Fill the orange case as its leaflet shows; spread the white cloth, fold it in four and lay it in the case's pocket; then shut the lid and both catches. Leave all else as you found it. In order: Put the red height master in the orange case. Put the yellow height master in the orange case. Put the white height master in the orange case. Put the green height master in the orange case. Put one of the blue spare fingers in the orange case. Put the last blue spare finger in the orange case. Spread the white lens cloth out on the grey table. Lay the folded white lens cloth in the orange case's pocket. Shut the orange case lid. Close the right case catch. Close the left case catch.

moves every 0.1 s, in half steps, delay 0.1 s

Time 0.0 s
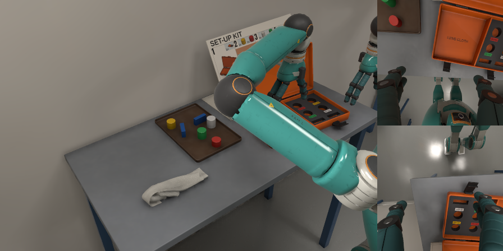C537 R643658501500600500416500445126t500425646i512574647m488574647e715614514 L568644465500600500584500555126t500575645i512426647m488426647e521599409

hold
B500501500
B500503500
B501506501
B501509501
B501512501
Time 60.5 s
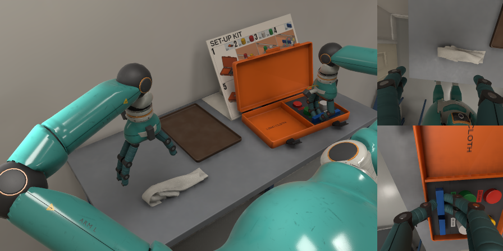C537 R607675493504600503458498591008t500488645i512513646m488513646e649610431 L469644406500600500580500561126t500575645i512426647m488426647e426599346

R503502502497500508500
R502500501
hold
hold
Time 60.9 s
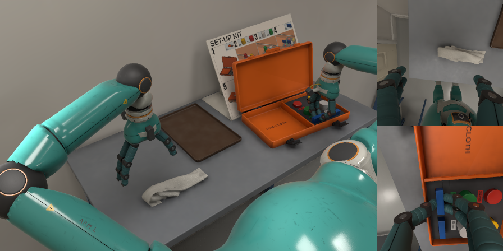C537 R607676493499600501458498591008t500487645i512513646m488513646e649610431 L469644405500600500579500561126t500575645i512426647m488426647e426599346

Rt500510496i500491497m500492497
Rt500500499i500499500m500499500
Rt500499500i500501500m500501500
Rt500498500i500503500m500503500
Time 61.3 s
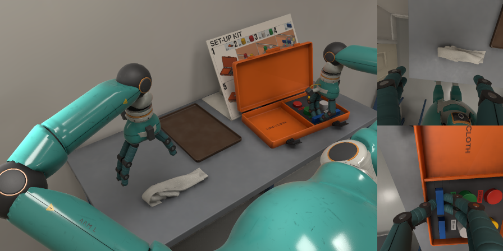C537 R607676493499600501458498591010t500486645i512513646m488513646e649610431 L469644406500600500579500561126t500575645i512426647m488426647e426599346

Rt500498500i500503500m500503500
hold
Rt500498500
Ri500501500
R500488500 L496506499500514500500t500492500i500508500m500508500
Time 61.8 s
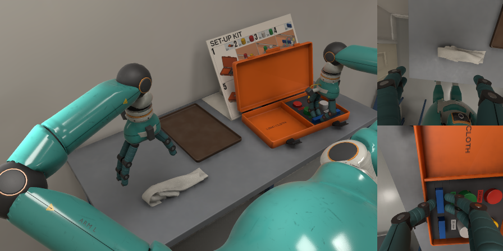C537 R607676493499600501458498591015t500484645i512516647m488517646e649610431 L469644406500600500579500561126t500575645i512426647m488426647e426599346

R501464498t500498500 L488514496500538500500t500488500i500512500m500512500
R481450485t500497500i500503500m500503500e503506500 L482520494500556500500t500489500i500511500m500511500
R448456460498496499500t500497500 L481524495500560500500t500492500i500511500m500511500
R424470444498494496500 L481524495500560500500t500493500i500511500m500511500
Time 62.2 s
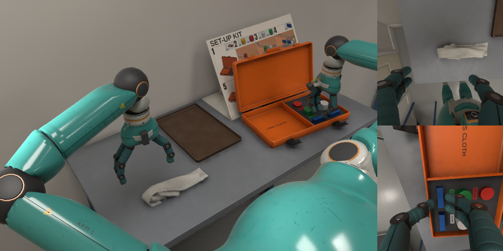C537 R606669492498600501458498591019t500481645i512518647m488517646e650610430 L466646405500600500592500539109t500564646i512437647m488437647e424602345

R416486438 L481522495500560500500t500494500i500511500m500511500
R413496436498496499500 L482522494500562500500t500494500i500511500m500511500e489518489
R416498435 L481524495502562501500t500494500i500511500m500511500e490516487
R416498435499496502500 L481524495500560500500t500493500i500511500m500511500e490518490
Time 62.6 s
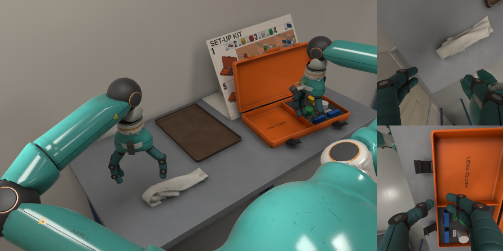C537 R588665479501600501455499589023t500479645i512520647m488519646e648611434 L462652404500600500600500493088t500556646i512451647m488451647e421607343

R416498435499496502500 L482522494500560500500t500492500i500511500m500511500
R415500437497496500500 L484522495500560500500t500491500i500512500m500512500
R415500437497496500500 L482522497500560500500t500491500i500512500m500512500
R415500437499496502500 L481522495500560500500t500491500i500512500m500512500
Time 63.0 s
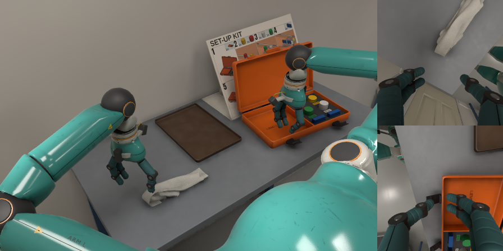C537 R569665465500600501453500588023t500479645i512520647m488520646e640613445 L458657403500600500586500449066t500547646i512464647m488464647e418612341

R415500437500496500500 L482522494500560500500t500490500i500506500m500506500
R415502437500496500500e405520568 L485518496499548502500t500489499i500506499m500506499
R415502437499496502500e397516559 Lt500488500i500503500m500503500
R416502438e387510549 L500502500500504500500t500497499i500504499m500504499
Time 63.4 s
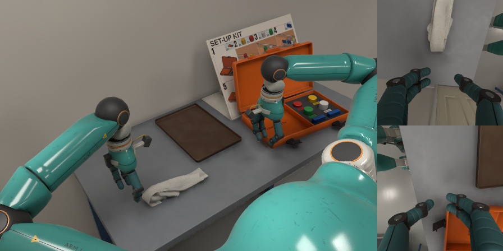C537 R549665451500600501450499586023t500479645i512520647m488520646e622618460 L455661402500600500557500418043t500535646i512474647m488474647e416616339

R415502437498496499500 L500500500t500489497i500511497m500511497
R415502437500496500500 Lt500497500i500501500m500501500
R416504435499496502500 Lt500488497i500506498m500506498
R416504435499496502500 Lt500500501i500495501m500495501
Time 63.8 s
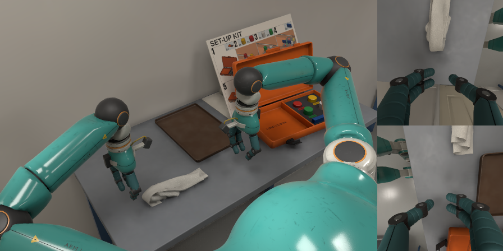C537 R530665437501600501447500585023t500479645i512520647m488520646e595620470 L454661402500600499555500417025t500524644i512482645m488482645e416616339

R415502437499496502500
R434502452
R470500477 Li500498501m500498501
hold
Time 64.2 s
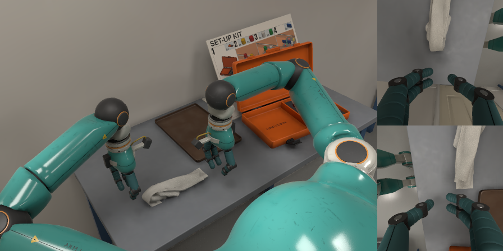C537 R513666424500600500445500584023t500479645i512520647m488520646e570621469 L454661402500600499556500417029t500524645i512478646m488478646e416616339

hold
R502502501500498500500
hold
R500500500
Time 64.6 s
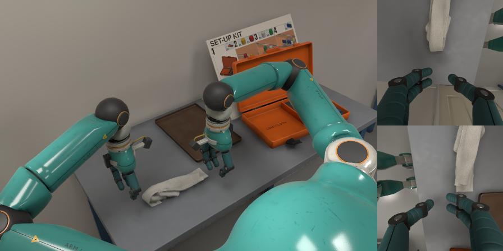C537 R512666423500600500445500583023t500479645i512520647m488520646e569621469 L454661402500600500556500417030t500524645i512477647m488477647e416616339

R491502511
R474504531e502500501
R463508545
R459508550
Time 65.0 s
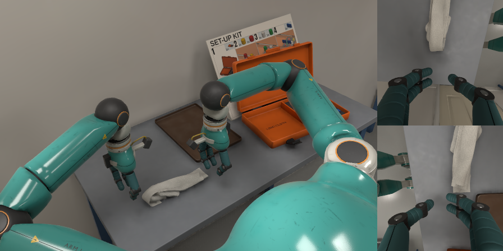C537 R509666426500600500444500583023t500479645i512520647m488520646e569621469 L454661402500600500556500417030t500524645i512477647m488477647e416616339

R469508537
R487504517
R498500503
hold
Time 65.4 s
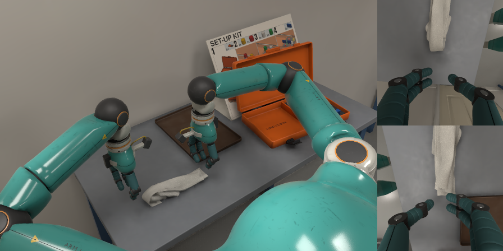C537 R503668434500600500445500583023t500479645i512520647m488520646e567623469 L454661402500600500556500417030t500524645i512477647m488477647e416616339

hold
R475512491508502506500
R453526482514504511500
R453532479514502511500
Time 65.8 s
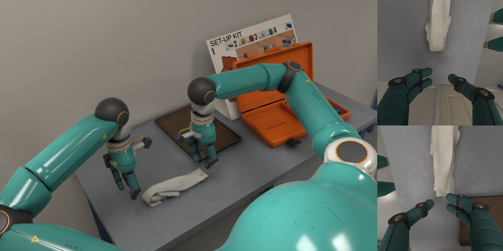C537 R500670433497600504445495584023t500479645i512520647m488520646e563624468 L455661402500600500556500417030t500524645i512477647m488477647e416616339

R464532485511502509500
R480534493506502505500
R494534498
R500522500
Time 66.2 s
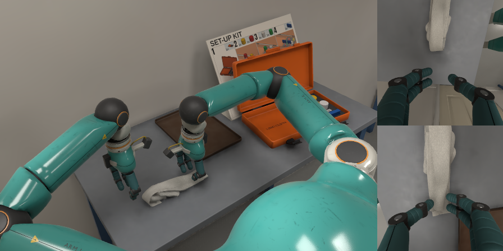C537 R493676430493599511447487584023t500479645i512520647m488520646e558626467 L454661402500600500556500417030t500524645i512477647m488477647e416616339

hold
hold
Rt500503500i500496500m500496500
Rt500504500i500495500
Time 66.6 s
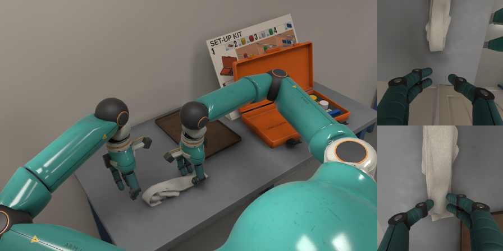C537 R493679430492599511447487584023t500479645i512520647m488519646e558628467 L454661402500600500556500417030t500524645i512477647m488477647e416616339

Ri500495500m500495500
Rt500504500i500495500m500495500
Rt500504500i500495500m500495500
Rt500504500i500495500m500495500
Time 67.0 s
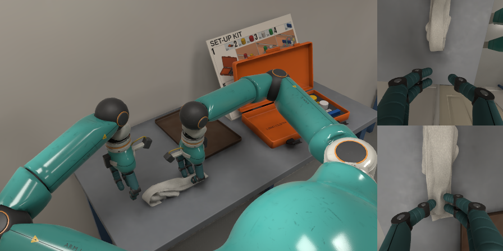C537 R493679430492599511447487584012t500484645i512514647m488514647e558628467 L454661402500600500556500417030t500524645i512477647m488477647e416616339

Rt500504500i500495500m500495500
Rt500504500i500495500m500495500
Rt500504501i500495500m500495500
Rt500504501i500494500m500495500
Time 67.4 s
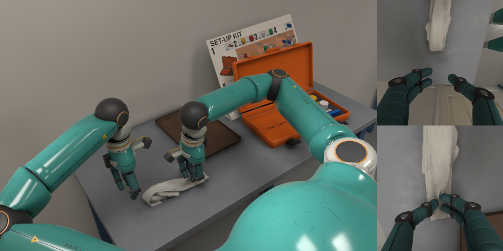C537 R493679430492599511447487584001t500489645i512508647m488508647e558628467 L454661402500600500556500417030t500524645i512477647m488477647e416616339

Rt500505500i500494500m500495500
Rt500506500i500494500m500494500
Rt500507499i500495499
Rt500514494i500488495m500489495
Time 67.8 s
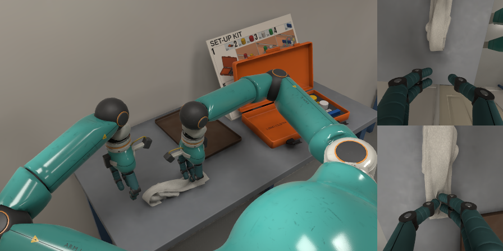C537 R493679430492599511447487584000t500491647i512505649m488505648e558628467 L454661402500600500556500417030t500524645i512477647m488477647e416616339

Rt500526485i500479489m500479489
Rt500534477i500472483m500473483
R501498498t500533478i500473484m500473484
R505484494m500475485
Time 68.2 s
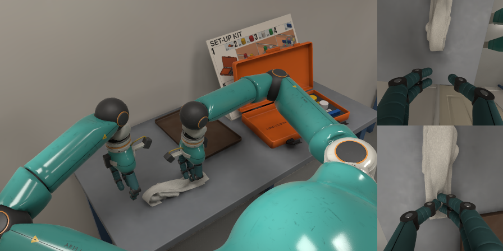C537 R493679430492599511447487584000t500494646i512502648m488503647e558627467 L454661402500600500556500417030t500524645i512477647m488477647e416616339

R509468489
R509460485
R511462486
R506476492
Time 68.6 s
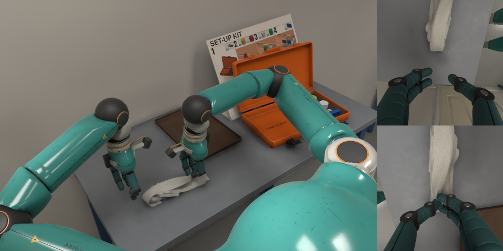C537 R495672428492599511447486584000t500494646i512502647m488503647e558624467 L454661402500600500556500417030t500524645i512477647m488477647e416616339

hold
hold
hold
R520484470508500503500 L524504518e509492524
R541466440512498507500 L549508538
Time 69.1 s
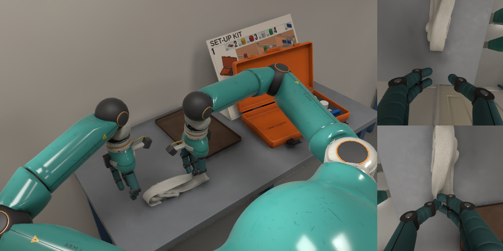C537 R495670427492599511447487584000t500494646i512502647m488503647e558623466 L454661402500600500556500417030t500524645i512477647m488477647e416616339

R549460429514498508500e486446482 L559506545
R547462433514498508500e479442474 L557508547
R542468439512498507500e479444471 L561510549
R535474448511498506500e487434467 L565510553
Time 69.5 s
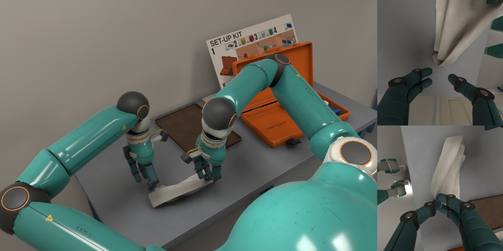C537 R505662413486597521447474581000t500494646i512502647m488503647e554612462 L466663411500600499556499417030t500524645i512477647m488477647e421615352

R522482469e495450476 L569510558
R511490486 L572510558
R504498495 L572512558
L570512556
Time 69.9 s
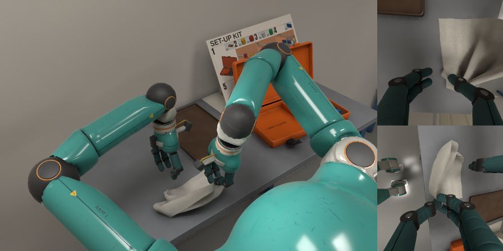C537 R510657405483595526447469579000t500494646i512502647m488503647e552602457 L481665423500600499556499417030t500524645i512477647m488477647e431615369

L570512556
L565510553
L538506532
L513502510
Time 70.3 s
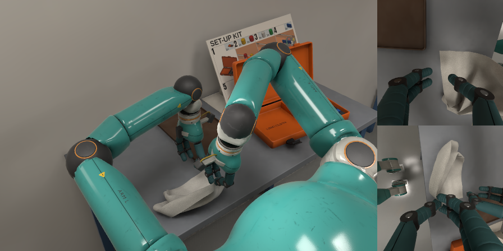C537 R510657405483595526447469579000t500494646i512502647m488503647e552602457 L497668435500600499556499417030t500524645i512477647m488477647e445617382

L500500500
hold
hold
hold
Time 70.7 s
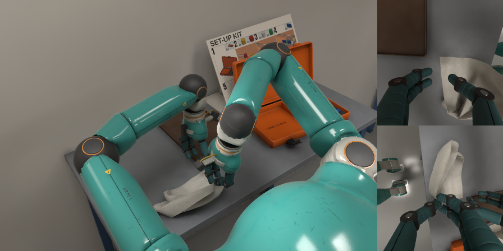C537 R510657405483595526447469579000t500494646i512502647m488503647e552602457 L498668436500600499556500417030t500524645i512477647m488477647e446617383

L517522491502492501500
L533546483502484501500
L535552484500484500500e508512509
L524546488500486500500e505512506
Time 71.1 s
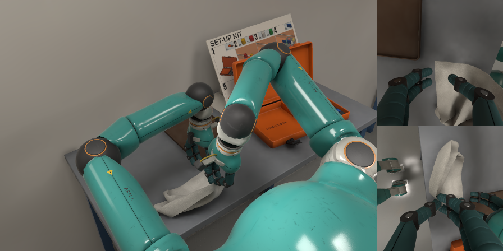C537 R510657405483595526447469579000t500494646i512502647m488503647e552602457 L503675434500600500562500421030t500524645i512477647m488477647e447619384

L513538493
L504532498
L500518500
L500506500
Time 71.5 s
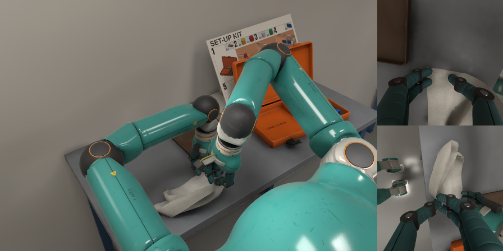C537 R510657405483595526447469579000t500494646i512502647m488503647e552603457 L506682433500600500565500424030t500524645i512477646m488477647e448622386

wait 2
Lt500496500i500505500m500505500
hold
Li500505500m500505500
Lt500497500i500504500m500505500
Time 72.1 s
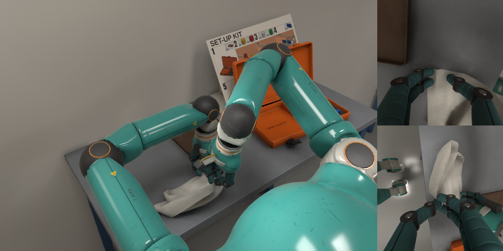C537 R510657405483595526447469579000t500494646i512502647m488503647e552603457 L506682433500600500565500424022t500521645i512481646m488481646e447622386

Lt500497500i500504500m500504500
Lt500497500i500504500m500504500
Lt500497501i500504501m500504501
Lt500497501i500504501m500504501
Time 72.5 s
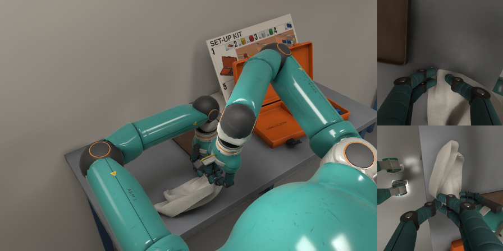C537 R510657405483595526447469579000t500494646i512502647m488503647e552603457 L506682433500600500565500424014t500517645i512486646m488486646e447622386

Lt500497500i500504500m500504500
Lt500496500i500505500m500505500
Lt500496500i500505500m500505500
Lt500496500i500505500m500505500
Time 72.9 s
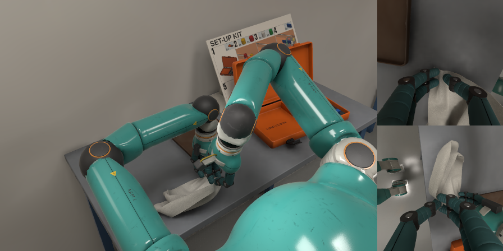C537 R510657405483595526447469579000t500494646i512502647m488503647e552603457 L506682433500600500565500424003t500512645i512492646m488493646e447622386

Lt500496500i500505500m500505500
Li500505500m500505500
Lt500496500i500505500m500505500
Lt500495498i500504498m500504498
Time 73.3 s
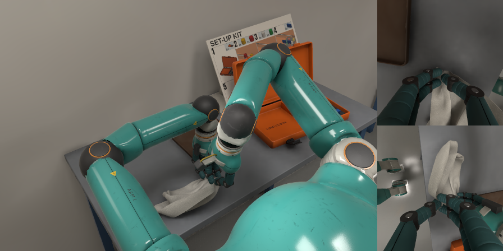C537 R510657405483595526447469579000t500494646i512502647m488503647e552603457 L506682433500600500565501424000t500510645i512496647m488496647e447622386

Lt500483492i500513493m500513493
Lt500473484i500521488m500521488
R504500495500498500500 L494488501498496499500t500471482i500523487m500523487
R508502486501492498500 L488452503498490499500
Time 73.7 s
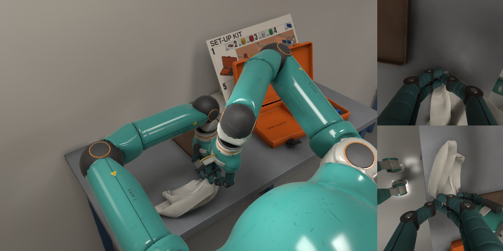C537 R510657405483595526447469579000t500494646i512502647m488503647e552603457 L506682433500600500565500424000t500508645i512498646m488497646e447622386

R510504477500486497500 L484424505500488500500
R512502474500484497500 L482414504500486500500
R514496475498482496500 L480416500500484500500
R514486478499480494500 L475420493500482500500
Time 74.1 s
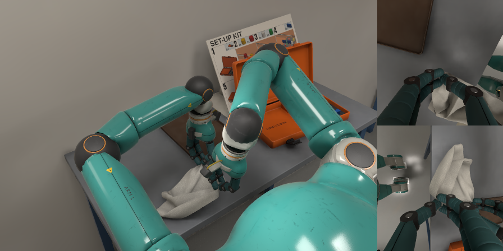C537 R512658400482595524438470573000t500494646i512502647m488503647e550602456 L502666434500600500573500432000t500508645i512499646m488498646e447615383

R517472481499474494500 L471428485500476500500
R521456486498468493500 L467434474500470500500
R523448490499466492500i500475485 L464440468500468500500e478458460
R520446493499466492500 L462444461500468500500e474460455
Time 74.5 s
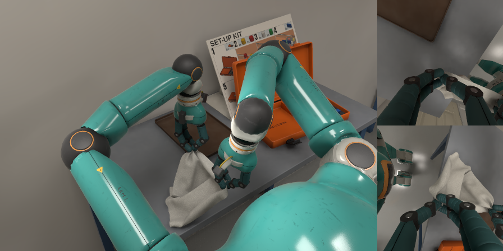C537 R516650396482597519423474558000t500494646i512502647m488503647e551600455 L495650430500600500585500447000t500508645i512499646m488498646e444607378

R516450495499466492500 L466450456500468500500e474470458
R514460501497466490500e519494505 L473460457500468500500
R510468503497466490500e528488506 L476466456499468502500
R508470506499464492500e525490504 L475470453497468500500
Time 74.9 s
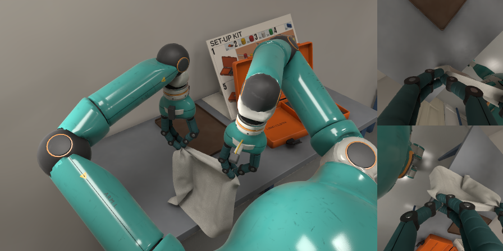C537 R520640395484598513409480536000t500494646i512502647m488503647e555597456 L488640420500600501595500470000t500508645i512499646m488498646e439600368

R508468506499464492500e519494505 L476470449498468499500i500520488
R508468506499466492500e520492503 L476470449500468500500
R507470508499466492500e519492502 L479470449500468500500
R504474508499466492500e513496503 L482472448500468500500
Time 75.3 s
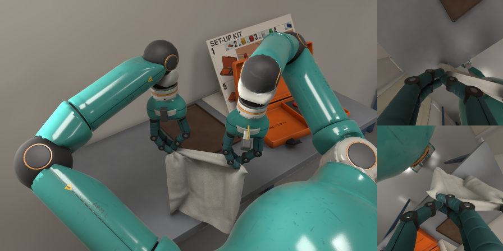C537 R522633397487599508401486510000t500494646i512501647m488503647e560595457 L483633409500600501600500494000t500508645i512500645m488498646e434596358

R501478508498464493500e510496500 L483476449500468500500
R497480508499464492500e504496501 L486482446497468500500
R493484510499466492500e498498499 L491484446497466500500
R487488510500466493500e498498499 L497488445500466500500
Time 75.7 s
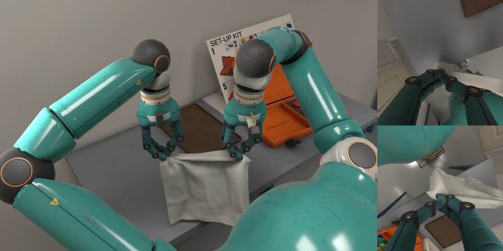C537 R522628399492600503402492483000t500495646i512501647m488503647e562594457 L479628397500600500598500519000t500507645i512501645m488501645e430592347

R486492512499466494500t500530480e500498497 L500490444500468500500
R484492511498466493500e501494496 L500490444498468499500
R483490512499466492500e494496495 L500492444498468499500
R483490512500464493500e488500496 L500492444500468500500
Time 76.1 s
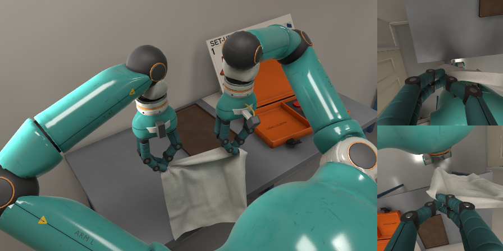C537 R518626401497600501410498455000t500495646i512501647m488503647e562594456 L479626383500600500589500546000t500507645i512501645m488501645e428590334

R487494507499472494500e491498496 L500494457500476500500
R495498504500488497500 L500496480
L498500496497498500500
hold
